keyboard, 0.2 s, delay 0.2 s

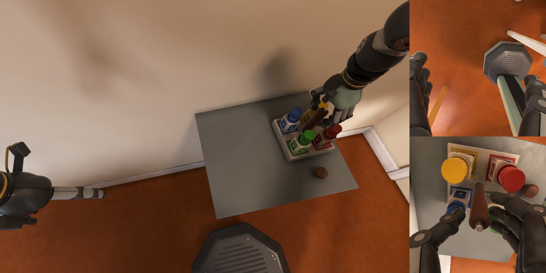R 323 530 309, -1 100 0, 45 1 -89, 34, tips 0 -26 145, 23 25 146, 0 25 147, -23 25 146. L -333 429 45, 0 100 0, 98 0 22, 126, tips 0 76 145, 23 -74 147, 0 -74 147, -23 -74 147. Base. Camera 707, -5 91 41, 100 6 0

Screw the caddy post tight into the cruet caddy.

R> s1 q24 l1
